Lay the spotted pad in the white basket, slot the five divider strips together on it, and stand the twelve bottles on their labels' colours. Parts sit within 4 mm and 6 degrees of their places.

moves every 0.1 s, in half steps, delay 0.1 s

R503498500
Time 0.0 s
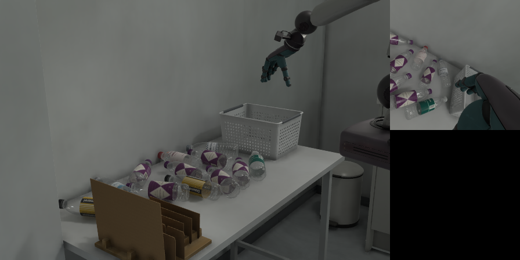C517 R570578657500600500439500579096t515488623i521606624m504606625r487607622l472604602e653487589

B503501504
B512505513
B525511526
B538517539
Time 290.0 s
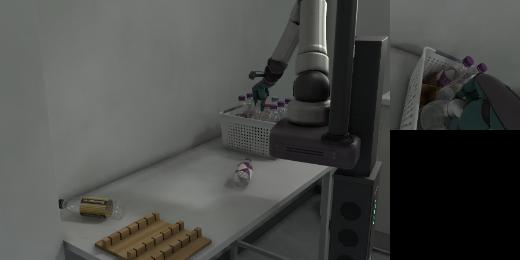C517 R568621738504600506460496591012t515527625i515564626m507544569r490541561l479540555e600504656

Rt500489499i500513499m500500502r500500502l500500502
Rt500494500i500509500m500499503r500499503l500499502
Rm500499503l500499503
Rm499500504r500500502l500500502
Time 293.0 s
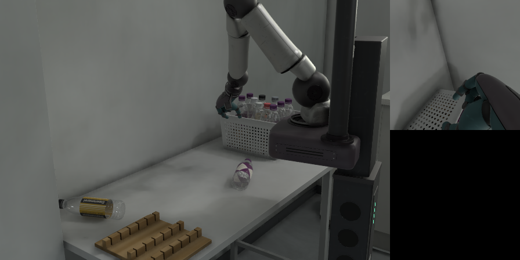C517 R536622698543576548415517550027t515518625i515576626m506543574r490540566l479539560e534507607

R556580403481466523500e486520573
R564576406480468528500e475538605
R566582419479470529500e457576641
R564592437480474528500e447620673
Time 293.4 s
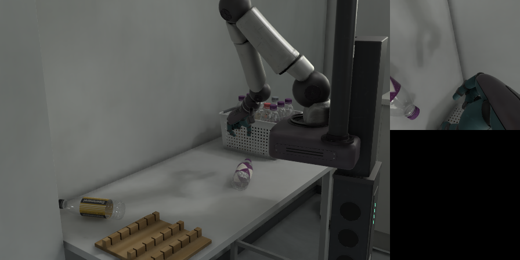C517 R543636682524585547406510531027t515518625i515576626m506543574r490540566l479539560e530511616

R550592467484482523500e453636665
R535584492
R520558507494496508500
hold
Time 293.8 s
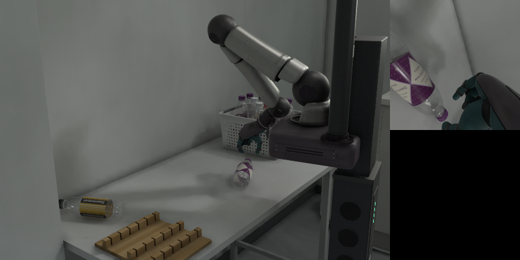C517 R550651676510590542402501521027t515518625i515576626m506543574r490540566l479539560e522530640

hold
hold
hold
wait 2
R502500501
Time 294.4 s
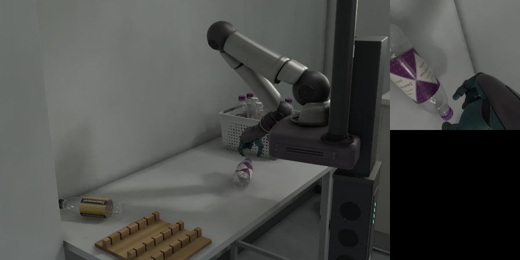C517 R551653677509591541402500521027t515518625i515576626m506543574r490540566l479539560e522536646

R502500504
hold
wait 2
R492514511500502500500t500501500i500499500
R484530523500506500500t500502499i500497499
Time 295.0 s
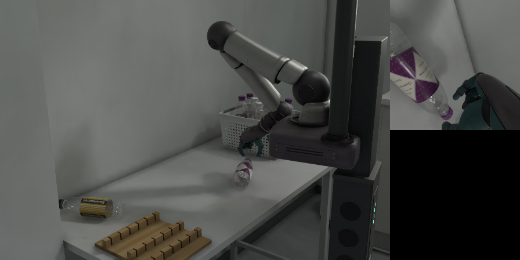C517 R551653677509591541402500521027t515518625i515576626m506543574r490540566l479539560e522536646

R481546531t500506499i500493499m500500499l500500499
R485550531500506500500t500501500i500499500m500501500l500499500
R495550528t500504500i500496500l500500499
R501546523t500499500i500501500m500500501l500500501
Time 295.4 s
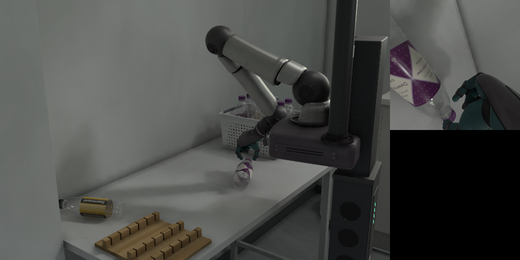C517 R548659682510591541403500523021t515522624i516572625m506543573r490540566l479539559e520541648

R504532515t500499500i499500500
hold
hold
Rt500504500i500494500
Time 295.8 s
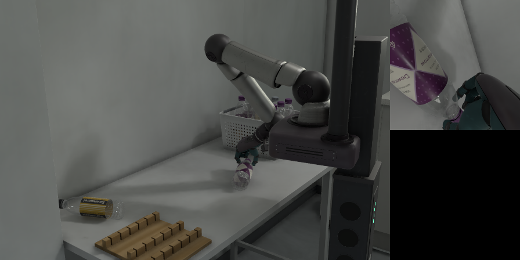C517 R548665685511591541403500524022t515521624i515573626m506543574r490540566l479539560e520547651

hold
Rt500504500i500494500
Rt500504500i500494500
Ri500494500
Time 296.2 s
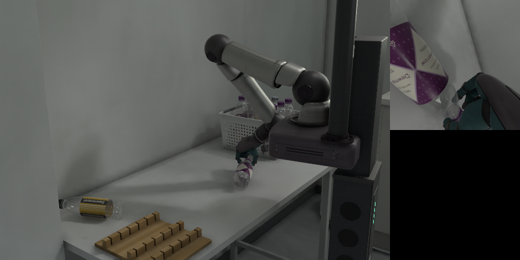C517 R548666685511591541403500524016t515524624i515568626m506543574r490540566l479539560e520547651

Rt500503500i500494499
Rt500501500
Rt500504499i501495498m500500499l500500499
Rt500509498i501492498m500500497r500500498l500500497
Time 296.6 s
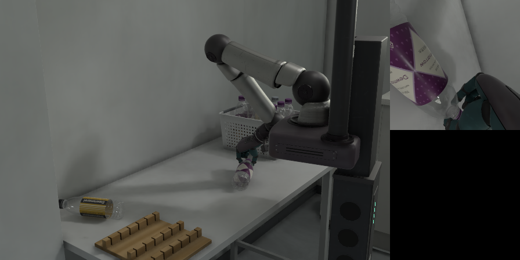C517 R548666685511591541403500524012t515526624i515563626m506543574r490540566l479539560e520547651

Rt501512497i502489497r500500497l501500497
Rm500500497
Ri502489497m500500497r500500497l501501497
Rm500500497r500500497
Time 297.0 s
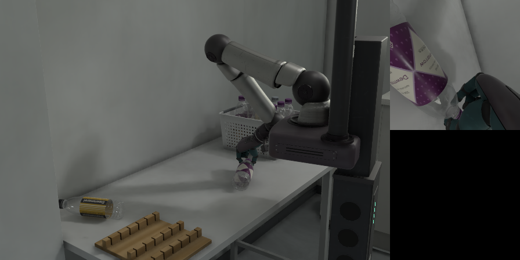C517 R548666685511591541403500524011t515527624i516562625m506543571r490540563l479539557e520547651

Rm500500497
Rm500500497r500500497l500500498
hold
Rm500500497r499501497l500500498
R501484496t501508499i500492498m500500497l500501498
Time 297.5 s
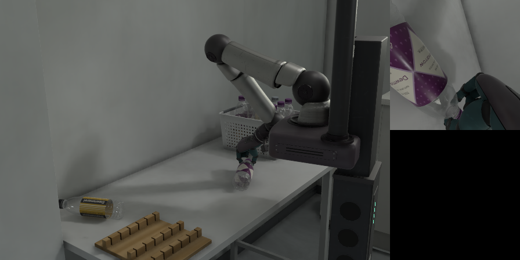C517 R548666685511591541403500524011t515527624i516562625m506544567r491540559l479540554e520547651

R499454484497500500500t501506499i500494498
R495422472493500503500t501504499i500495499m500501499r500501500l500501500
R492398460490500503500t501504499i501496499m500501501r500501501l500500501
R488388450485500504500t500503499i500497499m500500503r500500502l500499502e553354420
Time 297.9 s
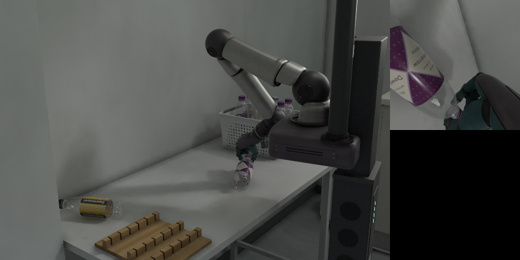C517 R548660683510591540403500524011t515527624i515562626m506544564r490541557l479541552e521540648

R488388440479500505500i500497499m500499504r500500503l501499503
R485390434474500506500t500502500m500499504r500499503
R485392431470500508500i500498500m500500503l501500502
R485392434470500508500t500502500m500500503r500499502l500500502
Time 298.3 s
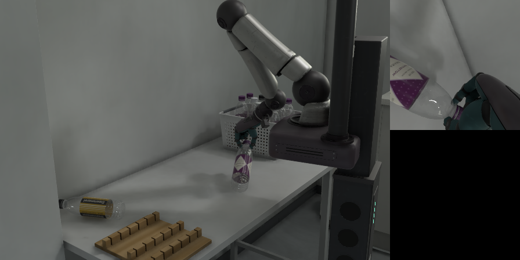C517 R545642673508595530403500524012t515526624i515563626m506543568r490541560l479540555e532515635

R489390443471500507500r500500502
R492390453474500506500m500500502
R492394463477500506500r500500501
R495398469479500505500l500499501
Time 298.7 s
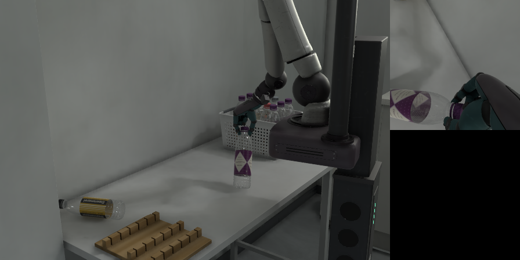C517 R543624662503599514403500524012t515526624i515563626m506543571r490541563l478540557e562492617

R494406474482500505500r500500501
R494414477483500503500t500501499m500500501
R499438484
R500464493t500501500l501500500
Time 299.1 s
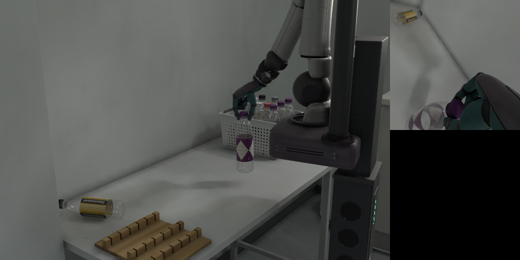C517 R541608657500600503403499524012t515526624i515563626m506543571r490541564l478539558e594487604

hold
hold
R500500500
hold
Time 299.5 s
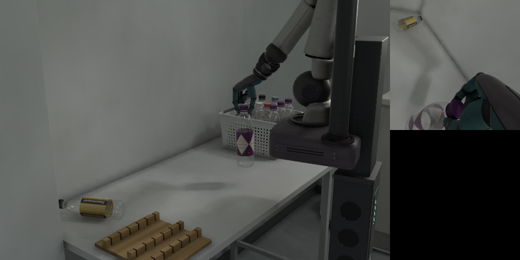C517 R541604656500600500403500524013t515525625i515563626m507543572r490541564l479539558e602488602

hold
hold
R501502498
hold
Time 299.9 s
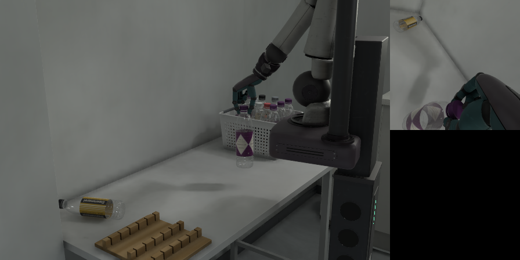C517 R541604656500600500403500524013t515525625i515563626m507543572r490541564l479539558e602488602

hold
R500500500
hold
hold
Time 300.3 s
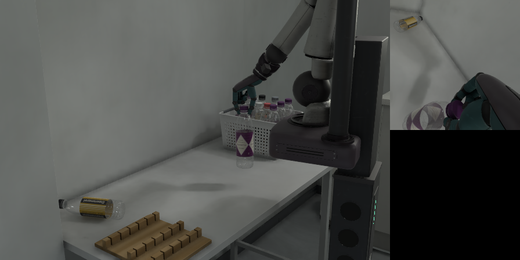C517 R541604655500600500403500524013t515525625i515563626m507543572r490541564l479539558e602488602

R497482525500506500500t500504499i501497499
R494462550502514501500t500506499i501496499m500500499r500500499l500500499
R491440579502522501500t500507499i501495499m500501498r500500498l500501498
R489428595502526501500
